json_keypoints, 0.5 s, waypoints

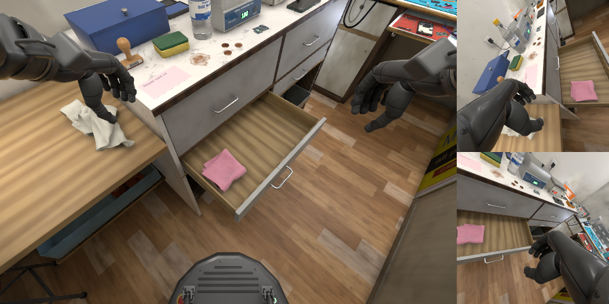R 397 -257 992, 0 1 -100, 100 9 0, 28, tips 14 26 125, 21 68 125, 4 68 125, -12 69 122, -28 71 109. L 429 207 989, 1 1 -100, -97 25 0, 44, tips 15 -17 124, 21 -76 125, 5 -76 125, -13 -77 121, -28 -79 109. Base. Head 0 48. Camera 142 -5 1261, 55 0 -83, 0 -100 0
{"right": {"points": [396.2, -257.7, 1111.8, 372.8, -259.1, 991.7, 420.5, -254.9, 991.9], "thumb": [14.5, 25.5, 124.8], "index": [20.9, 68.5, 125.3], "middle": [3.9, 68.2, 125.3], "ring": [-12.3, 68.8, 121.9], "little": [-28.0, 70.6, 109.3]}, "left": {"points": [427.9, 206.5, 1109.2, 397.4, 215.5, 989.1, 459.7, 199.1, 989.3], "thumb": [15.2, -17.0, 124.1], "index": [21.2, -76.4, 125.1], "middle": [4.5, -76.3, 124.9], "ring": [-12.6, -76.8, 121.5], "little": [-27.8, -78.6, 109.2]}, "base": [0.0, 0.0, 0.000], "head": [-0.001, 0.838]}

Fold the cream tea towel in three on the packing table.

{"right": {"points": [398.4, -253.1, 1111.8, 375.1, -255.1, 991.7, 422.2, -250.9, 991.8], "thumb": [15.1, 26.0, 124.5], "index": [21.0, 68.9, 125.4], "middle": [3.9, 68.2, 125.4], "little": [-27.9, 70.7, 109.2]}, "left": {"points": [430.1, 211.0, 1107.2, 399.0, 219.2, 987.1, 462.1, 203.5, 987.3], "thumb": [15.4, -17.0, 124.1], "index": [21.2, -76.0, 124.9], "middle": [3.6, -76.8, 125.2], "ring": [-12.0, -76.5, 121.7], "little": [-27.8, -78.8, 109.2]}, "base": [21.7, 73.8, 0.237]}
